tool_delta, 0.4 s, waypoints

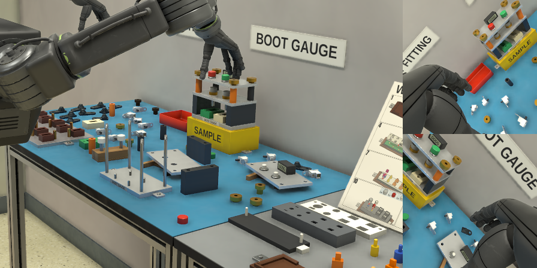R 49 288 1592, 0 100 -1, 72 1 69, 81, tips 13 -10 103, 18 89 104, 3 90 105, -11 90 102, -24 88 86. L -285 235 1853, 0 100 0, -83 0 -56, 73, tips 13 2 105, 18 -82 106, 3 -85 105, -10 -83 102, -24 -83 88. Base. Camera 549, 1 27 96, 100 -4 0

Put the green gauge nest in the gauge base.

R356515606499501441500 L531518675500500500501t500502500i500500499m500502500r500500500l500500500 B500500500
